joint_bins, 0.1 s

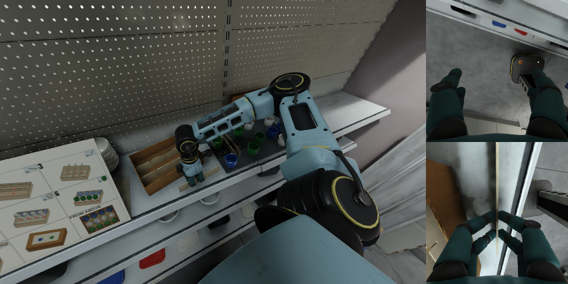R joints 110 54 -125 121 -90 68 71, 400 -206 38, 0 0 -100, -99 15 0, 0, tips 18 -7 131, 19 8 130, -19 7 131, -19 -7 131. L joints 128 103 -120 120 -93 101 -71, 342 441 124, 0 0 -100, 0 -100 0, 112, tips 19 66 131, 19 -66 131, -19 -66 131, -19 66 131. Torso joints 788. Base. Head -42 43. Camera 114 -54 543, 54 -49 -69, -67 -74 0

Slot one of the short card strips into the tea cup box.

130 129 129 129 130 130 127 0 128 128 128 128 128 128 128 128 128 128 128 128 128 128 128 128 128 128 128 255 128 128 128 128 128 128 128 128 128 128 128 128 128 128 128 128 128 128
